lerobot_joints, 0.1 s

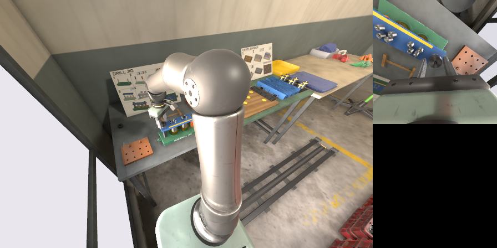R joints -3 12 5 108 -1 60 147, 483 64 129, 0 0 -100, -67 74 0, 43. Torso joints 407. Base. Head -22 46. Camera 7 120 599, 64 -26 -72, -37 -93 0
{"j1.pos": -3.4, "j2.pos": 12.4, "j3.pos": 5.5, "j4.pos": 107.9, "j5.pos": -1.3, "j6.pos": 60.0, "j7.pos": 147.5, "grip.pos": 39, "t1.pos": 406.9, "forward.pos": 0.0, "left.pos": 0.0, "turn_left.pos": 0.0, "pan.pos": -21.8, "tilt.pos": 46.0}

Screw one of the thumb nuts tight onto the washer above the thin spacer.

{"j1.pos": -3.3, "j2.pos": 12.4, "j3.pos": 5.6, "j4.pos": 107.9, "j5.pos": -1.3, "j6.pos": 60.0, "j7.pos": 146.5, "grip.pos": 44, "t1.pos": 406.9, "forward.pos": 0.0, "left.pos": -0.1, "turn_left.pos": 0.0, "pan.pos": -21.7, "tilt.pos": 46.0}
